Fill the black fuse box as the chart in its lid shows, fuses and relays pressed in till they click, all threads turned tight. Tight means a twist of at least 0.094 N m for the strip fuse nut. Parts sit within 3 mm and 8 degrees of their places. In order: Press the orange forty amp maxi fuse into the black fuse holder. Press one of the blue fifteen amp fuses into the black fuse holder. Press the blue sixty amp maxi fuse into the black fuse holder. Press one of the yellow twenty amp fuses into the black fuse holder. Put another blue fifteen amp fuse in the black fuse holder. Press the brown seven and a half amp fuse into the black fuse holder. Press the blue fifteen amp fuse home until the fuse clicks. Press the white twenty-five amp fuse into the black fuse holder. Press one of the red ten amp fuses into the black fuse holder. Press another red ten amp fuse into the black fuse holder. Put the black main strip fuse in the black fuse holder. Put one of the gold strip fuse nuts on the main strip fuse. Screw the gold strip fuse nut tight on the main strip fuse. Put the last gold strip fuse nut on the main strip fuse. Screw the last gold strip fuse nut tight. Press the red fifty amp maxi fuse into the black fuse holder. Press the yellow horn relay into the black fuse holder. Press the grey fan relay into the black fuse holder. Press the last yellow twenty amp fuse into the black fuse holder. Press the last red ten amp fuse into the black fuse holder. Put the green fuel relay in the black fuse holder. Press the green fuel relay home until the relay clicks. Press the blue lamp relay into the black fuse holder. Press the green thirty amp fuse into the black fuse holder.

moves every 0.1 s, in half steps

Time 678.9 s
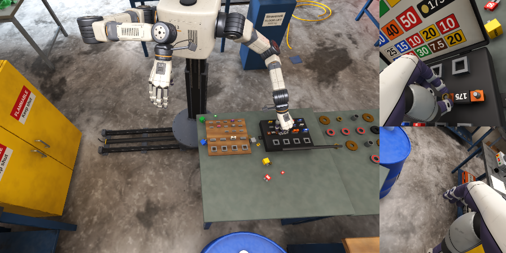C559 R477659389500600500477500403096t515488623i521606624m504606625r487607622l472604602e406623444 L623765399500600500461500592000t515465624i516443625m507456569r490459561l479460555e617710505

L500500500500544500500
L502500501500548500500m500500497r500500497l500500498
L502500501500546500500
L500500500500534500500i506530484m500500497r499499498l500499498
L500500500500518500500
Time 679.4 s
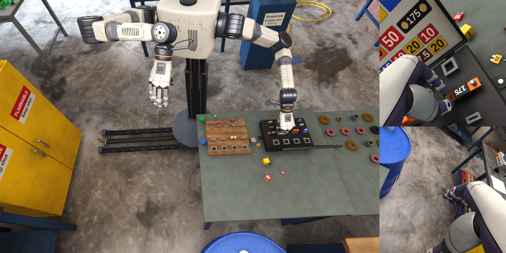C559 R478659389500600500477500403096t515488623i521606624m504606625r487607622l472604602e406623444 L623765399501600500498500600000t516465624i516443626m507456566r490459558l479460552e627696503

Lt501482493i503519492r500500499
Lt500497499i500503499m500500501r501501501l500501501
Lt500502500i500498500l500501501
L502498501t500503500i500496500
L500496500t500506500i499494500m500500502r500500501l501500501
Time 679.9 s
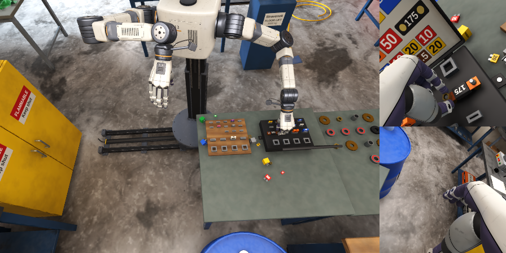C559 R477659389500600500477500403096t515488623i521606624m504606625r487607622l472604602e406623444 L623765399501600500500500600004t516467624i516440626m507456566r491460558l478460553e628695503

Li499494500m500499503r499500503l501501502
Lt499502500i499496500m499499504r499501504l500501505
L500500500i500499500m500500502
Lm500500502r500499504l500500503
L500500500502498501500m500500502r500499504l501500502
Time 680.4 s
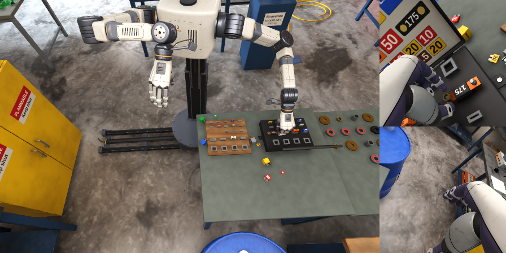C559 R478659389500600500477500403096t515488623i521606624m504606625r487607622l472604602e406623444 L623765399501600500500500600010t515471624i515435626m507455570r490461563l478461558e628695503

L500502500500492503500
L500504500499490502500t500495500i500506500m500501504l500500501
L499504502
L499502502500498500500i501507500
Lt500496500i501507500
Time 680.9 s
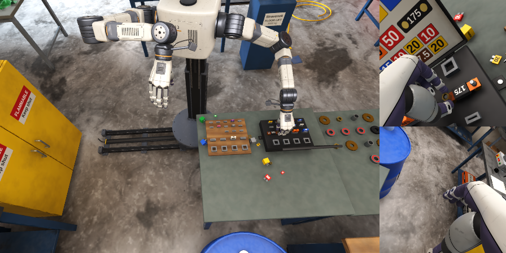C559 R478659389500600500477500403096t515488623i521606624m504606625r487607622l472604602e406623444 L623765399500600500495500600004t515467624i515440626m507456574r490460566l478461559e626697503

Lt501500500i500503499
Lt501491497i502512496m500500499r500500499
Lt502479492i504522490m500500497r500500497l501499498
Lt503470486i506531484
L499500502500504500500m500500497r500500497l501499497
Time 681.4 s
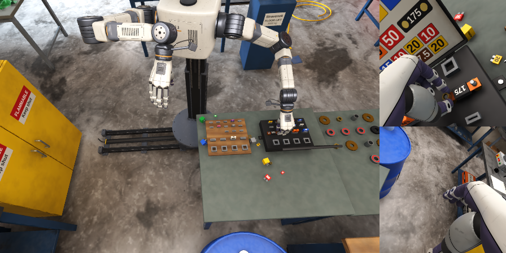C559 R478659389500600500477500403096t515488623i521606624m504606625r487607622l472604602e406623444 L623765399500600500495500600000t515465624i518443626m507456572r490460564l479461558e626697503

L499498502500516500500t504471487m500500497r500500497
L499498502501530498500m500500497l500500498
L499500502503544500500m500500497r500500497l500500498
L500500503502550501500
L500500503500546500500m500500497r500499497l500499498
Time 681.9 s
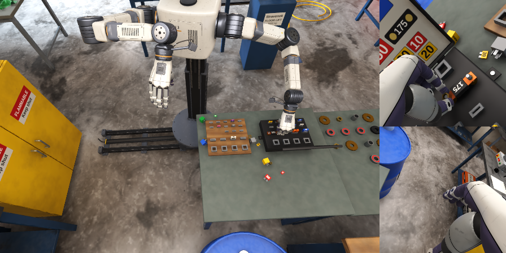C559 R478659389500600500477500403096t515488623i521606624m504606625r487607622l472604602e406623444 L623765399500600501524499597000t517464624i516443626m507456568r490460560l479460554e632687498

L499500502500534500500
L497498503500518500500t499472487i506531484m500500497r500499498l500499498
Lt499482493i504519492m500500499l500500499
L497500503t500497499i501503499m500500501r500500501l500500501
L497498503t500502500i499499500m500500502r500501501
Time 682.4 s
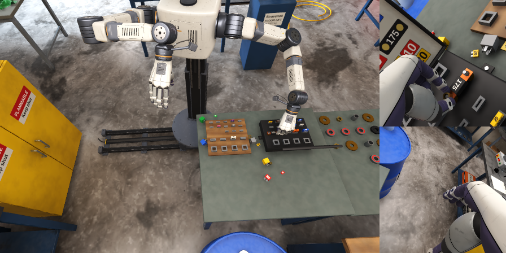C559 R478659389500600500477500403096t515488623i521606624m504606625r487607622l472604602e406623444 L624765399500600500539500592001t519465624i519442626m507456565r490459558l478459552e633686496

Lt499504500i496497499
L499496502t499506500i498494499m500500502r500500502l500501501
L500496500t498505500m500501503r500500502l501502503
Lt497502500m500501505l501501504
Li500499500m499500505r500500502l501500504
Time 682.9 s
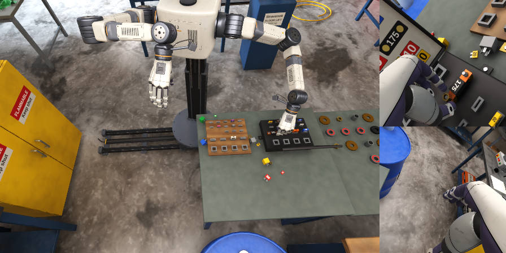C559 R477659389500600500477500403096t515488623i521606624m504606625r487607622l472604602e406623444 L623765400500600500539500592010t517471624i515435625m507457570r490460560l479461556e633686496

Li500501500m499501503r500500502l500500503
L500500500500498500500m500500502
L500500500499490502500m500500502r500500502
L500500500499480502500r500500502l500500501
L500500500500472500500e494508516
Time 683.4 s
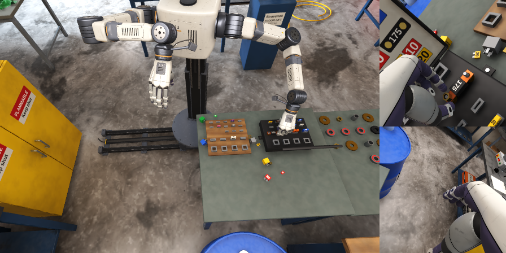C559 R478659389500600500477500403096t515488623i521606624m504606625r487607622l472604602e406623444 L623765400499600500532500595009t516471624i515435625m506457574r491460564l478461559e633686497

L500502500500470500500r500500502e488522521
L501504498500474500500
L501504498500484500500t499496500i500505500
L500502500500492500500
Li500505500
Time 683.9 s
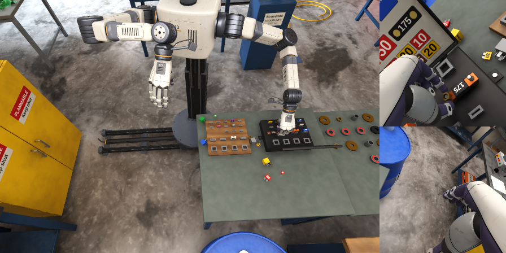C559 R478659389500600500477500403096t515488623i521606624m504606625r487607622l472604602e406623444 L623765399499600500513500599005t515468624i515439626m506457574r491460565l478461560e630690501

Lt500497500i501505500
Lt500497500i501505500
Lt500501500i500502499
Lt501492497i502511496m500500499l501500499
Lt503480493i504521491m500500497r500500497l501500497
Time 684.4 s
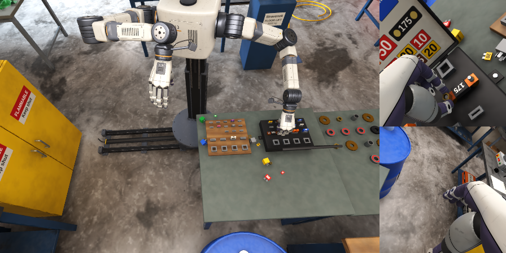C559 R478659389500600500477500403096t515488623i521606624m504606625r487607622l472604602e406623444 L623765399499600500513500599001t515466624i516442625m506457574r491460565l479461559e630690501

Lt504471487i506530485
Lm500500497
L496500502500506500500t503472487m500500497r499500497l500500498
L499500502500518500500m500500497l500500498
L502500501500530500500m500500497r500500497l501499498
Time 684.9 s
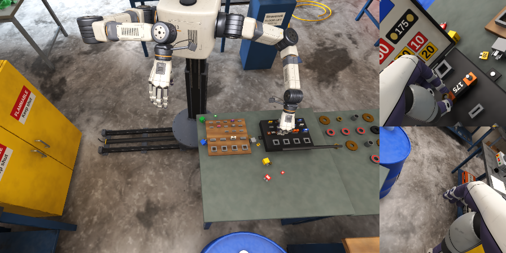C559 R477659389500600500477500403096t515488623i521606624m504606625r487607622l472604602e406623444 L623765399499600500521500598000t515464623i516443625m506457569r490460561l479461555e631689500

L502500501500542500500m500500497r500499497l501499498
L502500501500548500500
L500500500500546500500m500500497r500499497l500500498
L499500502500536500500
L499500502500520500500t499473488m500500497r500499498l500499498
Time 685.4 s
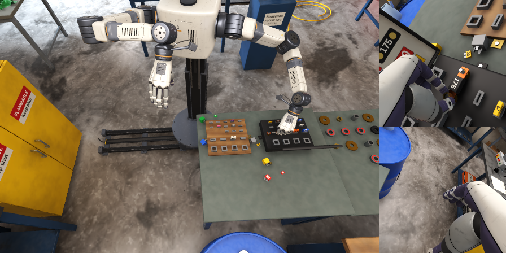C559 R478659389500600500477500403096t515488623i521606624m504606625r487607622l472604602e406623444 L624765399499600500555501584000t519464623i516443625m506456565r490459557l479460552e632689494

Lt499483494i504519493m500500499r500499500l500500499
Lt499497499i500503499m500500501r500500501l500500501
L497500503t499502500i499499500
L495498503t498504500i497497499
L497496503t499505500i499496499
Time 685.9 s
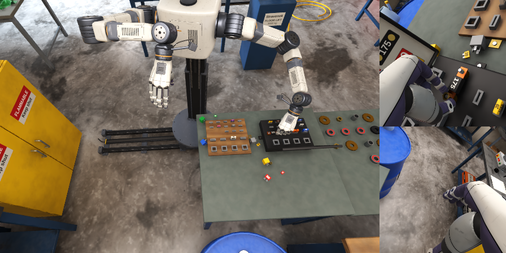C559 R478659389500600500477500403096t515488623i521606624m504606625r487607622l472604602e406623444 L623765399499600500556501583004t519467624i515439625m506456565r490459558l478460553e632690494

L499496502
Lt500501500
hold
hold
L501500498500488500500i500499501
L501500498500476500500
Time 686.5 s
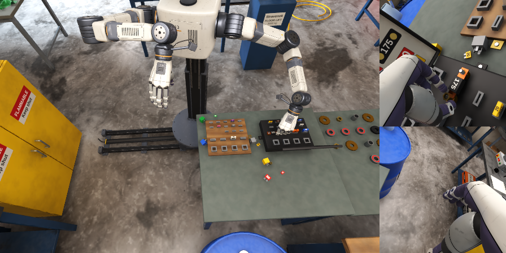C559 R478659389500600500477500403096t515488623i521606624m504606625r487607622l472604602e406623444 L623765400499600500551500586008t519469624i515436626m506456565r490459558l478460553e632689495

L500500500501462498500t499500500i500499500m500500502r500500502l500500502
L499500502500450500500t498501500r500502503l500501504e502488523
L497498500500444500500t498501501m500502504r500501506e491512529
L499500502500440500500t498501501m500502504l501501504
L500500497500438500500m500501504
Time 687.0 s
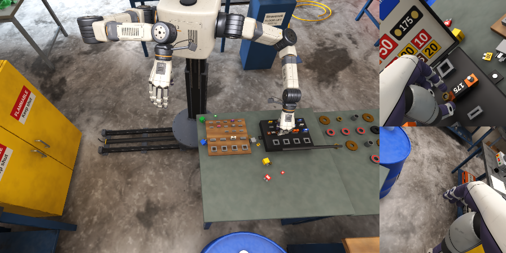C559 R478659389500600500477500403096t515488623i521606624m504606625r487607622l472604602e406623444 L623765400499600500505500600008t516471625i515435625m507459570r491460564l479461558e630690501

L501500498500440500500t499500500r500500502l500500502e454574527
L501498498498440499500t499500500
L500500500500438497500m500499502r500500501l500500501
L500500500501442498500
L500500500500446500500
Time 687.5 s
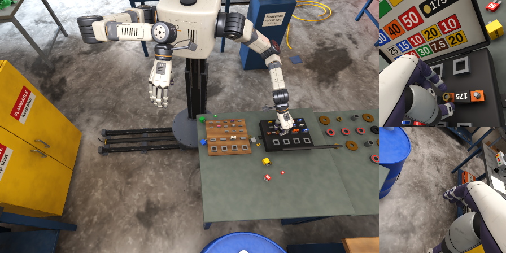C559 R478659389500600500477500403096t515488623i521606624m504606625r487607622l472604602e406623444 L623765400500600500457500590009t515471625i515435625m507458573r491460565l479461559e616710505

L501502498500460500500m500499501
L501506498501472498500t500494500i500504500m500499502
L500504500
L499502502500496500500i500505500
Lt501493499i501505500
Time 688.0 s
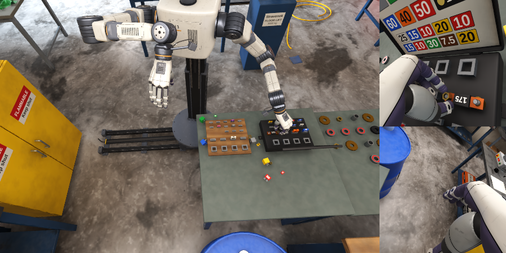C559 R477659389500600500477500403096t515488623i521606624m504606625r487607622l472604602e406623444 L623765400500600500438500578004t514467625i515439626m507457575r491460565l479461559e610717503

Lt501493499i500501500
Li500499500
Lt502489496i502512496m500500498l500500499
Lt503478491i504523491m500500497r500500497l500500497
L500502497500502500500t505470486i506532485m500500497l501500497
L500502497500510500500t503477491i504524490m500500497
L500502497500520500500t502482493i503518493m500500497r500500497l501499498
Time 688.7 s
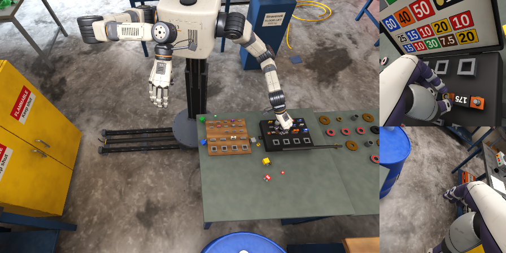C559 R478659389500600500477500403096t515488623i521606624m504606625r487607622l472604602e406623444 L623765400500600500440500580000t515464624i516442625m507456571r491460563l479461557e611716503

L498502499500532500500t502478491i503521491m500500497l501499498e534464510
L498502499500538500500t502475489i503524489m500500497r499500497l500500498
L498502499500536500500t502472488i505527488m500500497r499500497l500500498
L498500499500530500500t501470486i506529485m500500497l500500498
L498500499500520500500t500470486m500500497r500499498l500499498
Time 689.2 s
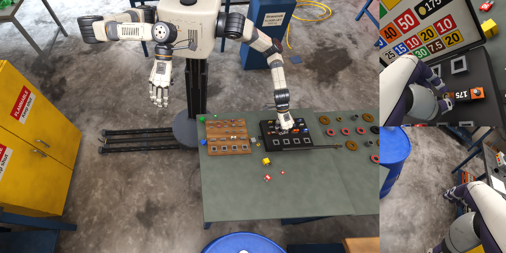C559 R478659389500600500477500403096t515488623i521606624m504606625r487607622l472604602e406623444 L623765400500600500466500594000t518464624i516441626m507456567r490460559l479460553e619707505

Lt499477491i504523490
Lt499492498i501508498m500500501r500500501l500500501
Lt502502500i499496501
Lt502504500i498494501
L504498501t502505500i499493500
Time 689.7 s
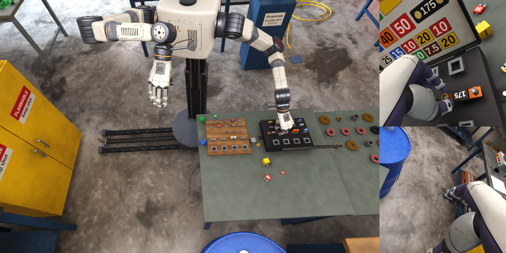C559 R477659389500600500477500403096t515488623i521606624m504606625r487607622l472604602e406623444 L623765399500600500469500595003t517466624i516440626m507456567r490460559l478460554e620706505

Lt500506500i499494500m500501503r500500502l500500502
Lt498505500i499497500m500502504r500500504
Lt498502500i499500500m500502504r500500504
Lt498500500m499500502r500499503l500500502
L500498500m499500502r500500502
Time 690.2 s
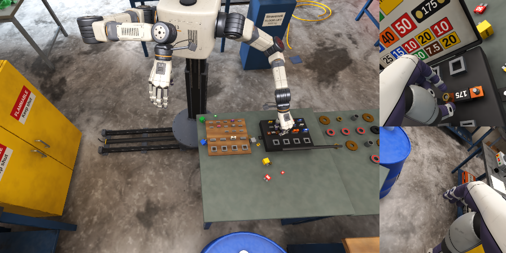C559 R477659389500600500477500403096t515488623i521606624m504606625r487607622l472604602e406623444 L623765400500600500469500595009t516471624i515435626m507458571r490460563l478460556e620706505

L501486498r500500502
L501472498m500500502r500500502l500500502
L500466500m500499502
L500466500l501501502
L499480502m500499501
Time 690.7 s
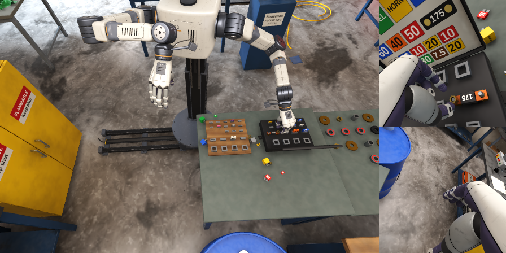C559 R478659389500600500477500403096t515488623i521606624m504606625r487607622l472604602e406623444 L623758399500600500469500595009t515471624i515435626m506457573r490460566l478460559e622703505

L500492500m500499501
hold
hold
L484484497501502493500t500495500i501506500
L462468489500506484500
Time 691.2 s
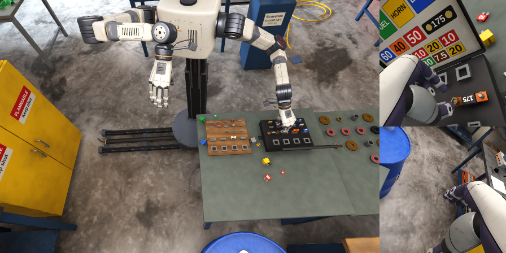C559 R478659389500600500477500403096t515488623i521606624m504606625r487607622l472604602e406623444 L621755399504600500470501595006t515469624i515438626m506457574r490460566l479461559e622703505

L433462468503514469500t500495500i501506500
L413468448504520454500t499495500i500504500
L412484434507522448500t500496499i501505499
L418504429507520448500t500499500i500502500
L427518421509520448500t500499500e446554380
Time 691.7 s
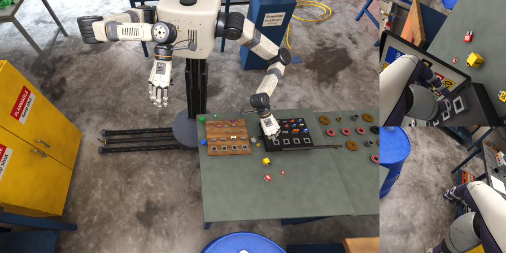C559 R478659389500600500477500403096t515488623i521606624m504606625r487607622l472604602e406623444 L602750384545589501489504599000t515463624i516444626m506457574r490460566l479461559e623705481

L434528417511518449500e416572391
L456540409509514464500
L500554406504508483500
L524560424501504496500
L523554454
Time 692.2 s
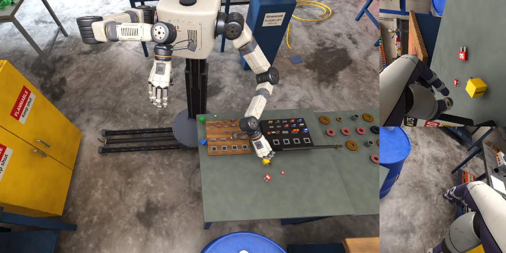C559 R477659388500600500477500403096t515488623i521606624m504606625r487607622l472604602e406623444 L599762362565576503497499600000t515463624i516444626m506457574r490460566l479461559e606717459

L512538479
hold
hold
hold
L501504498
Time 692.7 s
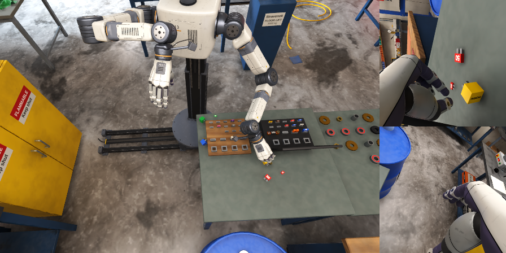C559 R477659389500600500477500403096t515488623i521606624m504606625r487607622l472604602e406623444 L600765360564577502497500600000t515463624i516444626m506457574r490460566l479461559e604718458

L503518500498500499500
L504532501
L502536501
L499534502
L499526502
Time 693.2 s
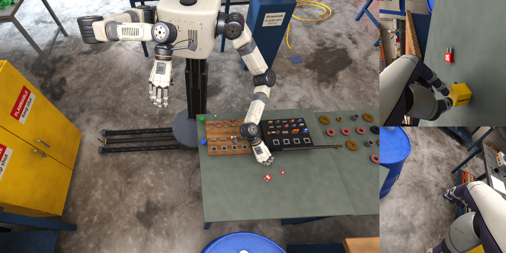C559 R478659389500600500477500403096t515488623i521606624m504606625r487607622l472604602e406623444 L601773360564576501497500600000t515463624i516444626m506457574r490460566l479461559e602720458

L500518500
L499514502i500499500
L499514502502502501500
L489514501503510503500
L477514499504520501500i500498500
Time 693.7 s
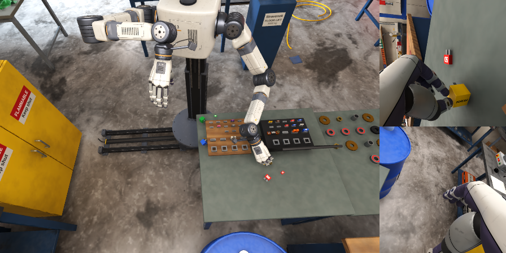C559 R477659389500600500477500403096t515488623i521606624m504606625r487607622l472604602e406623444 L600773360565576499500501600000t515463624i516445625m506457574r490460566l479461559e602720459

L466514500503526500500
L462514499502530501500
L460512498503532503500
L460512498503532503500
L460512498503532503500t501500500i500498501
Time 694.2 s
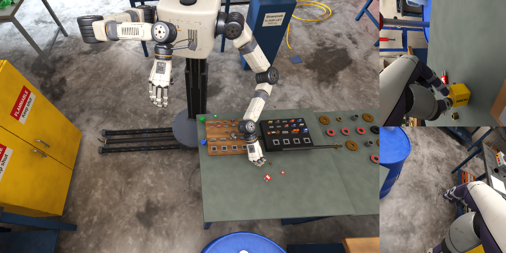C559 R478659389500600500477500403096t515488623i521606624m504606625r487607622l472604602e406623444 L590773358562576481528501596000t515463624i516444625m506457574r490460566l479461559e606718461

L460512498503532503500
L464512499503530503500i500497501
L470512498502526501500
L480514499502516501500
L492510501
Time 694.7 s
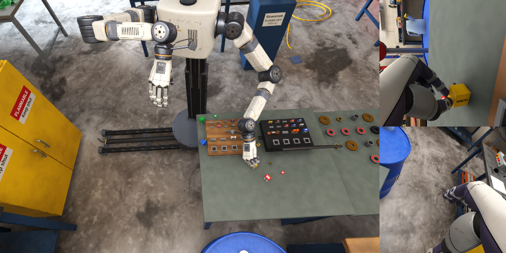C559 R477659389500600500477500403096t515488623i521606624m504606625r487607622l472604602e406623444 L583773357557576468547501588000t515462624i516445625m506457574r490460566l479461559e609715461

L497500503504502501500i500496501
L499484502
L500462500e519476493
L500450500i500501500e522474492
L502464501i500502500e515482494
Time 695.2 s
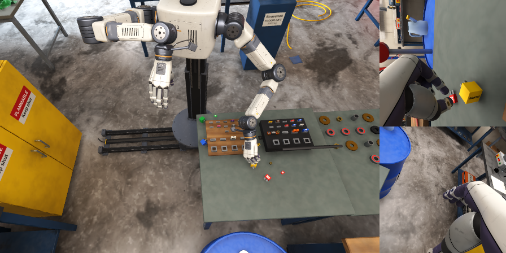C559 R478659389500600500477500403096t515488623i521606624m504606625r487607622l472604602e406623444 L583766357557576469548500588000t515462624i516442626m506457574r490460566l479461559e613711460

L499488502
hold
hold
hold
hold
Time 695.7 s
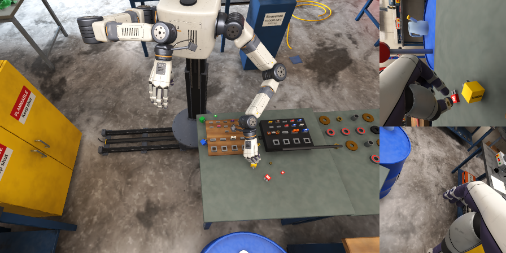C559 R478659389500600500477500403096t515488623i521606624m504606625r487607622l472604602e406623444 L583765357557576469548500588000t516462624i516443626m506457574r490460566l479461559e613710460

L511502499499490504500t500510500i499491499
L525504498501476508500
L542506496503460513500
L554508495503448513500
L559510495502440510500
